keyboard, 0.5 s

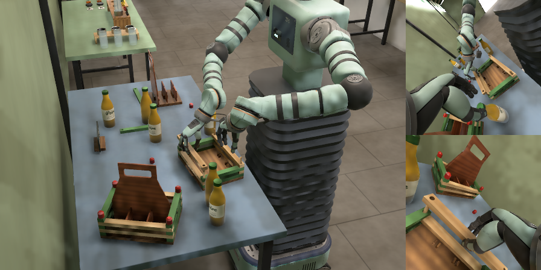R -50 915 1320, -1 100 -6, -90 -3 -44, 15, tips 14 24 105, 19 51 107, 3 52 105. L 73 776 1139, 0 100 0, 54 0 -84, 34, tips 13 -16 105, 18 -62 106, 4 -63 106. Base. Camera 1019, 0 54 84, 100 1 0

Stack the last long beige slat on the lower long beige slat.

R> a1 f33 x15
